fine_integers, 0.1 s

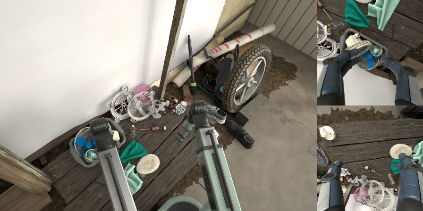R 448 -426 363, 0 0 -100, 0 100 0, 126, tips 0 -75 146, 12 74 147, -12 74 147. L 672 -48 400, 15 -3 -99, -38 92 -9, 50, tips 0 34 146, 12 -33 147, -12 -33 147. Camera 250 83 1340, 36 -43 -82, -68 -72 8
44833,-42550,36325,-1,-31413,-15,12610,0,-7487,14559,1151,7361,14675,-1152,7361,14675,67231,-4777,40043,-5935,29367,-879,5012,0,3411,14567,1151,-3311,14674,-1152,-3311,14675

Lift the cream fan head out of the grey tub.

44835,-42549,36315,-3,-31409,-5,12610,0,-7487,14559,1152,7360,14675,-1151,7361,14675,68510,-6337,39277,-3123,29226,-989,5011,0,3377,14538,1152,-3355,14617,-1152,-3355,14617
